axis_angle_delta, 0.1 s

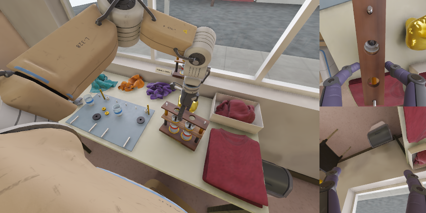R 460 -431 370, 40 -10 -91, 26 97 0, 126, tips 0 -74 146, 0 74 147. L 438 157 192, 0 0 -100, 100 2 0, 49, tips 0 32 146, 0 -33 147. Base. Head 36 48. Camera 91 45 626, 54 39 -74, 59 -81 0

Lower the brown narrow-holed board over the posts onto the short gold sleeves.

right position: 0.0 0.0 0.0; rotation: -0.99 -0.10 0.08 0.1; thumb: 0.0 0.0 0.0; index: 0.0 0.0 0.0
left position: 0.0 0.0 0.0; gripper: 6.2; thumb: 0.0 0.7 0.0; index: 0.0 -0.6 0.0
base: 0.0 0.0 0.0
head: -0.1 0.0
